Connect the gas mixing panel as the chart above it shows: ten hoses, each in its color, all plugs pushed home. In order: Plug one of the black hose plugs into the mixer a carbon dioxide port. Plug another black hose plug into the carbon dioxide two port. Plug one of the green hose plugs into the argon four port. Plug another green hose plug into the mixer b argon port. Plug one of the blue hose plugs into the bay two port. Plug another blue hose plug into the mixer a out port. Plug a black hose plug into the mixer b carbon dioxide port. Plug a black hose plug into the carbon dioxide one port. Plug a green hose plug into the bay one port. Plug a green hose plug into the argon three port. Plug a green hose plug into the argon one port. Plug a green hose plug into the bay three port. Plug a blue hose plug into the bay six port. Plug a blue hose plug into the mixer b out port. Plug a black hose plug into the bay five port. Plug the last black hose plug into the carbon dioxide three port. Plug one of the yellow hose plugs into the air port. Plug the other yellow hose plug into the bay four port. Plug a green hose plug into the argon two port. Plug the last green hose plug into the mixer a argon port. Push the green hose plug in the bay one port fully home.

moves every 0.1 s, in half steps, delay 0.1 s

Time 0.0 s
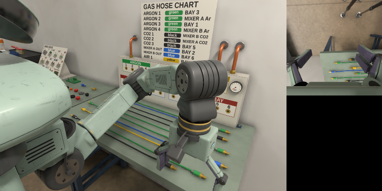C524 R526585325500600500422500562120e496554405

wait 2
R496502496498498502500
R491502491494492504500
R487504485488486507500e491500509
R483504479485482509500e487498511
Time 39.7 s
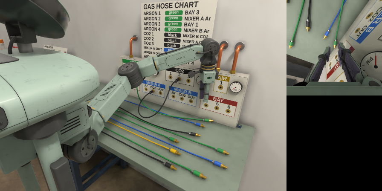C524 R576592449508599508508491599023e485557439

R498544500500508498500
R498524500
hold
R500502500
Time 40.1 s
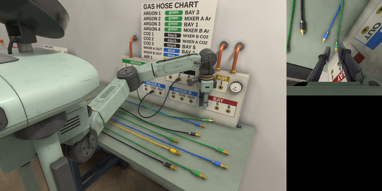C524 R576600449510599508512491599023e483563443

hold
hold
R491524511502502500497
R483548519506504500500
R478566526508506499500e464526524
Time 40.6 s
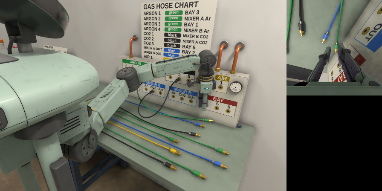C524 R576601449510599508513491599021e482564443

R481566521508506497500e465526522
R485568517506504500500e473528518
R491564513e483530513
R496546506502502500500e491522509
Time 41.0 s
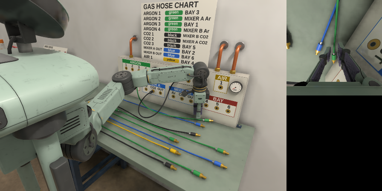C524 R572617454511599513516485597020e476570448

R498528504e494510504
R500512500e498506502
Re500502500
hold
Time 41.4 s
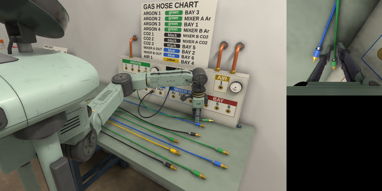C524 R571622455511598514517484597020e475573449

R500500500500500500480
hold
hold
hold
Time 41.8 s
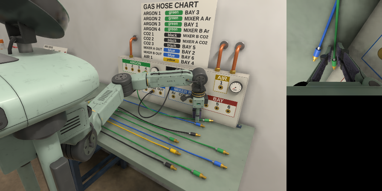C524 R571622455511598514517484597012e475573449

hold
hold
hold
hold
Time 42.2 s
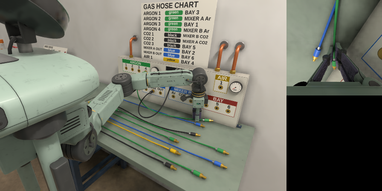C524 R571622455511598514517484597005e475573449

hold
R498496498498506500500
R498492496496514500500
R496490494494522500500
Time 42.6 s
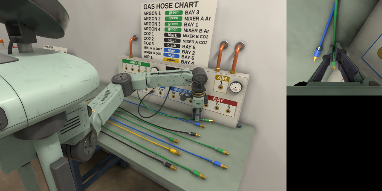C524 R571622455511599513520485597005e475573449

R493494492492528503500
R493500492492528503500
R496506494494526502500
R498508496496518502500
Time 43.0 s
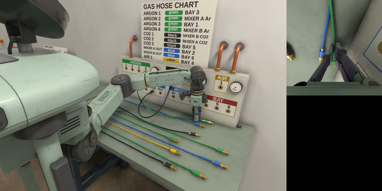C524 R570621453512599506537490592005e474574450

R498508496498512502519
hold
hold
hold
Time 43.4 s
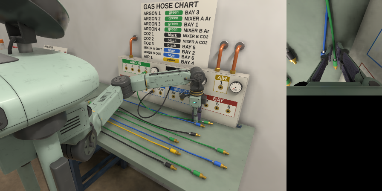C524 R570622452511599504544492589017e474576450

hold
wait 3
R510500497498498496500
R520498493495496492500e504502500
R529498488493496488500e506500498
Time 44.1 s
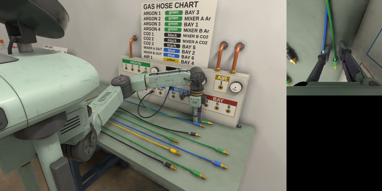C524 R570622452512599503544492590024e474576450

R531498486493496488500e508504497
R531500488493494488500
R529500488493496488500
R522502493495498492500
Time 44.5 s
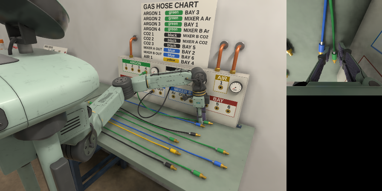C524 R576622450519598499540493591024e475577449

R514504495498498494500
R508502497
hold
hold
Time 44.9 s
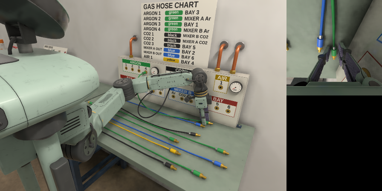C524 R579622449524597497538493592024e476579449

R500502500500500500476
hold
hold
hold
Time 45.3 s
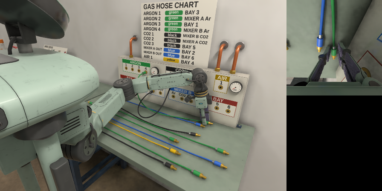C524 R580622449524597498538493592019e476579449

hold
hold
hold
hold
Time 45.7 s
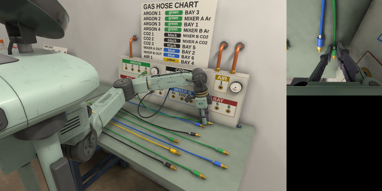C524 R580622449524597498538493592015e476579449

hold
hold
R496466496500494500500
R492428495500488500500
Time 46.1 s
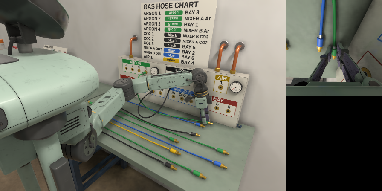C524 R580622449524597498538493592015e476579449

R484392495498482500500e495440490
R474384500496476502500e489432489
R460384509494470502500e479438491
R447384516492466503500e469440492
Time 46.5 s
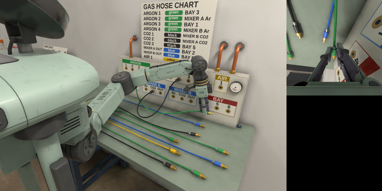C524 R576604448524597499527494596015e475569448

R435394522490464503500e459444493
R428402529488462503500
R420410533486458501500
R414418536486456501500
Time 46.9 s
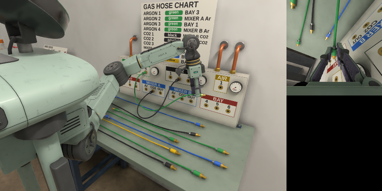C524 R564581452523597499502501600015e467557447

R405428542486452499500e428470501
R399442545484448497500e416474500
R393466547484446495500e402488502
R393490549482444495500e396506505
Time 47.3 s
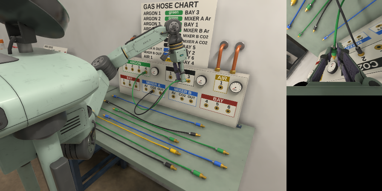C524 R545566460525597497468511594015e452551447

R403528554484442493500e392526507
R425564555486442493500e404542508
R469594544490456495500e437552510
R508610536494468496500e471554514
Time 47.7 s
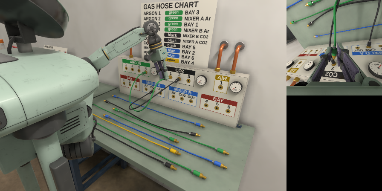C524 R527568469531595498438522576015e431556448

R536616526498480498500e499552518
R545610519500486500500e513546517
R541588513502492500500e517536513
R531566510502494500500e515528509
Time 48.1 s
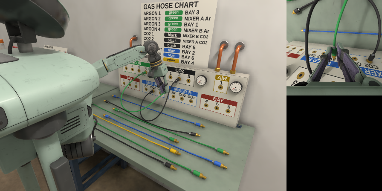C524 R530593477533594501424526559015e429566451

R518538507
R510520503
R504508502
hold
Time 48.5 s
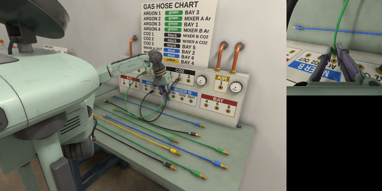C524 R535603478533594502422526557015e431570453

R500500500500498500500
hold
R500498500500500500500
hold
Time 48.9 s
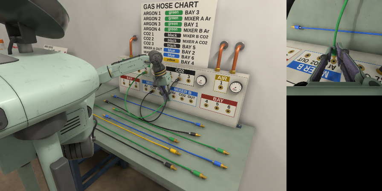C524 R535603478533594503422526556015e431570453

hold
R502500504
R507498508
R509498507
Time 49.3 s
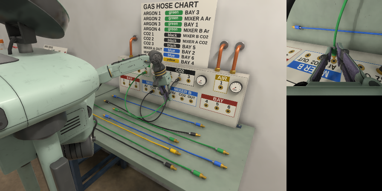C524 R535603478533594503422526557015e431570453

R507498508
R507498510
R507498512
R509500509
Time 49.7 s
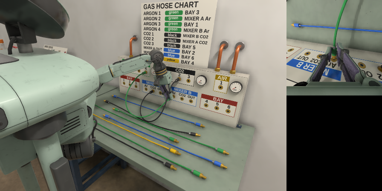C524 R536603480533594502422526557015e433570453

R507500510502498498500
R509500511
R509500513
R511500513504500498500
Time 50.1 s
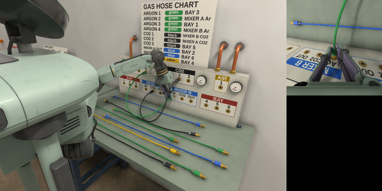C524 R538603482533594503422526556015e435571453

R511500513
R513500517504498496500
R513500517
hold
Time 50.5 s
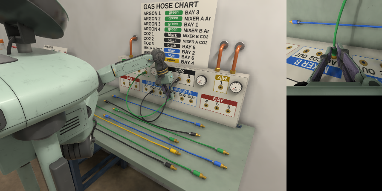C524 R538603483533594503422526557015e436571453

hold
R504500506502500498500
R500500502500500500511
hold
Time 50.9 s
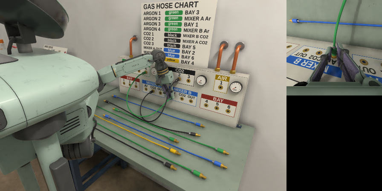C524 R539603483533594503422526557015e437571454

R500500500
Re496494498
R496494498
R480470495500498500500
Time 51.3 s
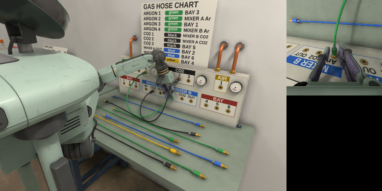C524 R539603483533594503422526556026e437571454

R459444491500494500500
R430432497502482502500e447458481
R404434508502468506500e428452473
R389442519502458506500e424452467
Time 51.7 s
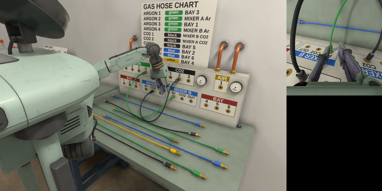C524 R528592483532595507417525550026e430565451

R383448524503452508504e425458463
R383456526503450508500e433460462
R384458528501448510500e441460460
R382466536499448510500e449464461
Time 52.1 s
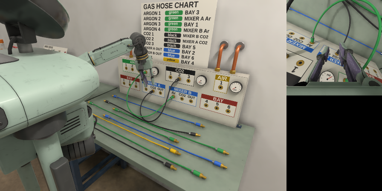C524 R505581487523596518404520519030e415556444

R381474544499446510500e457468463
R387492556499444510500e470476472
R390508565499440510500e481484481
R401526577499442510500e496494494
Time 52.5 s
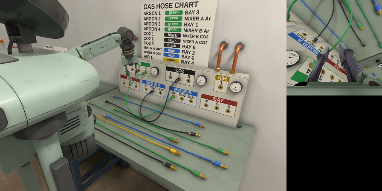C524 R481578497509597523403513481030e405550437

R411540582497446510500e509504507
R423552585497448510500e521512519
R426558589497446510500e530520526
R430560589497450508500e538526532
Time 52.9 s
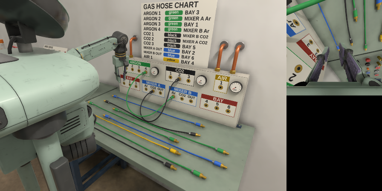C524 R463586514493598521417506445030e406551437

R431556585496452506500
R443548572496460506500
R461536553498470504500
R478520532500482504500
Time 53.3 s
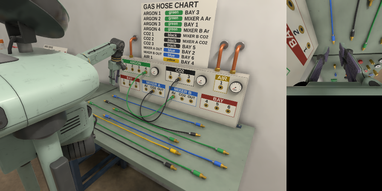C524 R450596529484598513438500422030e415557444

R489512517502492502500
R499504508502498502500
hold
R502500500
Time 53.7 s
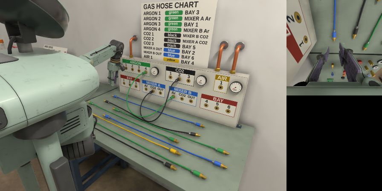C524 R448598533482598513443500418030e418559446

R500500500500500500500
R500500500
hold
hold
hold
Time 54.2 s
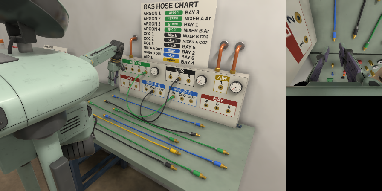C524 R448598533482598513443500418030e419559447

R506526496
R511552491500502500500e480516499
R513574489e474524500
R513578489500504500500e476528502
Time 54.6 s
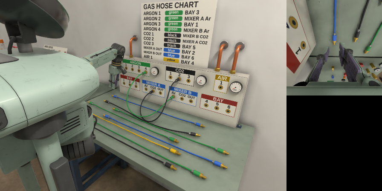C524 R449605532482597513442500418030e417561447

R511574491e480530503
R506566496e486526503
R502546498e490520503
R502528498
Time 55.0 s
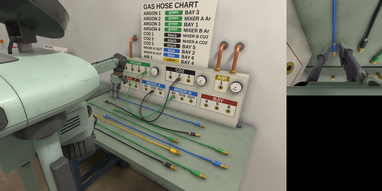C524 R451618530482597513441500419030e413566447

R500510500
R500504500
R500502500500500500470
hold
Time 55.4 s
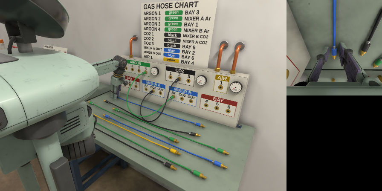C524 R451622530482597513441500419030e412568447

hold
hold
hold
hold
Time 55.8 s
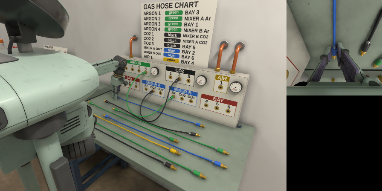C524 R451622530482597513441500419015e412568447

hold
hold
hold
hold
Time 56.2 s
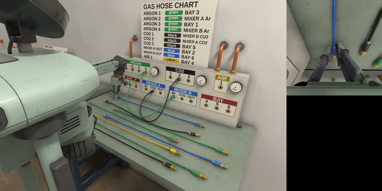C524 R451622530482597513441500419015e412568447

R500468500500508500500
R502438498500520500500
R505426490500540500500
R509442481500556500500e477470481
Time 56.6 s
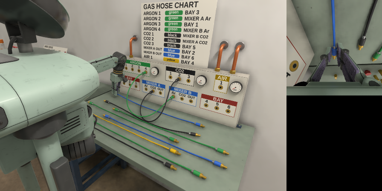C524 R451614530483597515434500425015e412566446

R511458479498564500500e468478476
R513466479498566500500e469490480
R513478477498566498500e469498484
R513482477498566498500e469502484
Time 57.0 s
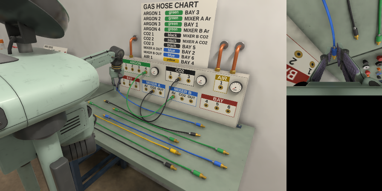C524 R454605525491597520408500461015e406561442

R513484479498568500500e473504486
R515486481498566500500e479508491
R517490487498566500500e486512495
R522492493498566500500e494516500
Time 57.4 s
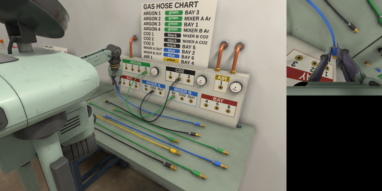C524 R457602521501598521400500508015e401562440

R528494504500564500500e511514511
R535498516500562500500e525514520
R536506530500548500500e540516527
R533508538500530500500e546508525
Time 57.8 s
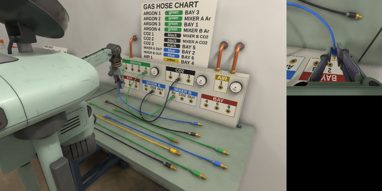C524 R462601522510598519411500546015e402565442

R524508530500516500500e535506516
R513502517
R504502506502502500500
R500500502
